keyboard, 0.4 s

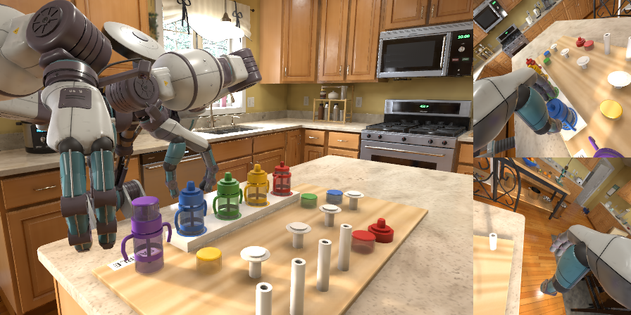R -174 153 371, 1 100 0, 33 0 -94, 80, tips 21 8 154, 34 109 155, 9 108 155. L -109 224 720, 0 100 0, -79 0 -61, 61, tips 21 -17 153, 33 -98 154, 9 -99 154. Base. Camera 373, 0 21 98, 100 0 0

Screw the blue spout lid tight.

L> d1 f5 w1 x3 thumb 0 -2 0 index 0 2 0
